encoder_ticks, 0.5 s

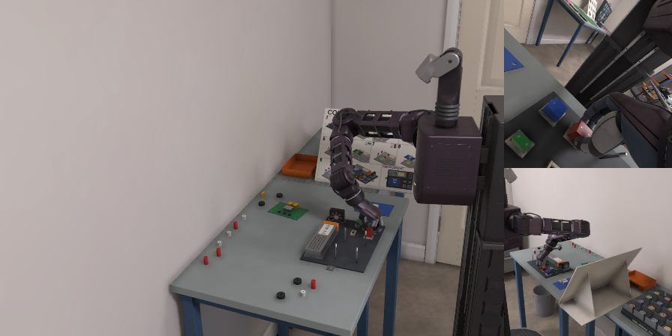R joints 84 35 -117 125 107 -64 -91, 245 -77 33, 1 -1 -100, -99 17 -1, 18, tips 13 21 104, 20 52 105, 5 51 105, -9 36 47, -18 35 43. Torso joints 650. Base. Camera 268 1549 992, 20 -89 -41, -98 -20 -5
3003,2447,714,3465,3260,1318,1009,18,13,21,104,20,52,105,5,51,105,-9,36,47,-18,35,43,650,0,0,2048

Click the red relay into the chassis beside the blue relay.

3014,2453,722,3478,3271,1311,1015,3,13,31,102,20,49,104,5,46,103,-9,36,47,-18,35,43,650,0,0,2048
